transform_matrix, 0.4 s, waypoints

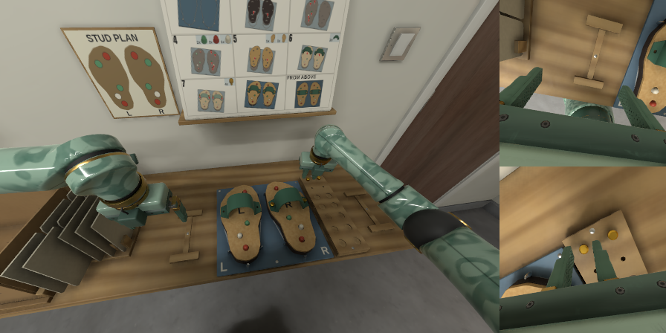R 631 -233 40, 26 -3 -97, -12 -99 0, 28. L 386 222 138, 14 1 -99, 15 -99 1, 110. Base. Head 0 43. Camera 176 0 507, 74 0 -68, 0 -100 0
right matrix: 0.959 -0.119 0.256 0.631 -0.116 -0.993 -0.027 -0.233 0.257 -0.003 -0.966 0.040; gripper: 0.028
left matrix: 0.979 0.145 0.142 0.386 0.145 -0.989 0.011 0.222 0.142 0.010 -0.990 0.138; gripper: 0.110
base: 0.000 0.000 0.000
head: 0.000 0.743

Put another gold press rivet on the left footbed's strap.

right matrix: 0.960 -0.119 0.255 0.631 -0.115 -0.993 -0.027 -0.232 0.257 -0.003 -0.966 0.028
left matrix: 0.979 0.145 0.142 0.386 0.145 -0.989 0.011 0.222 0.143 0.010 -0.990 0.138
head: -0.002 0.743
